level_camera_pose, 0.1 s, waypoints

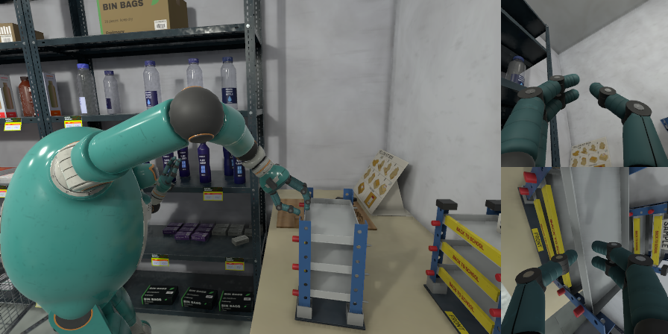R 135 286 757, 66 75 -2, 72 -64 -27, 18, tips 0 -18 146, 12 17 147, -12 17 146. L -322 219 1162, 56 -83 -4, 33 27 -91, 13, tips 0 15 145, 12 -15 146, -12 -15 146. Base. Camera 539, -1 21 98, 100 3 0
R534571439566575498572436473018t500500500i500500500m500500500 L419555540556417496533527409013t500500500i500500500m500500500 B500500500

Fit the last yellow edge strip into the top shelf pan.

R533563439566575498572436473018 L419555541556417496533526409012t500499500
